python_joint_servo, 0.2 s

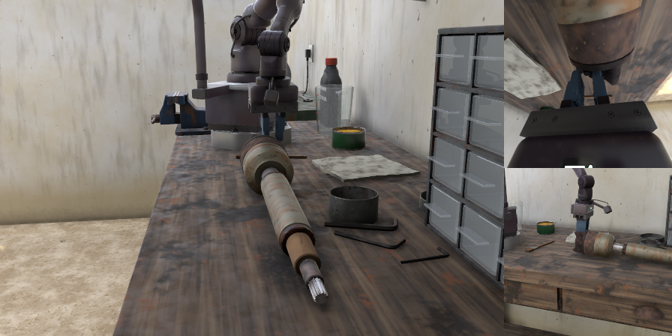R joints 28 54 -41 98 43 50 -30, 222 -354 980, -6 6 -100, -85 -53 1, 17. Camera 626 -1290 1169, -42 87 -25, 90 43 -2
arm.servo_j([0.484, 0.944, -0.716, 1.712, 0.746, 0.876, -0.531])
arm.gripper.move(0.017)

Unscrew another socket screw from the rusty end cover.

arm.servo_j([0.372, 1.000, -0.793, 1.702, 0.670, 0.855, -0.415])
arm.gripper.move(0.000)
